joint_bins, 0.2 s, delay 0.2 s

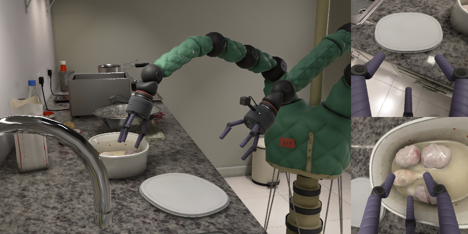R joints 13 63 -9 53 162 -37 0, 833 -361 93, 54 -2 -84, -12 -99 -5, 59. L joints -13 15 74 42 117 -6 72, 723 -19 105, 73 -30 -62, -4 -92 40, 95. Torso joints 264. Camera 1681 467 466, -78 -58 -24, -59 81 -1

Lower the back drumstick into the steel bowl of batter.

127 143 127 111 129 124 128 148 128 128 128 128 128 128 128 237 128
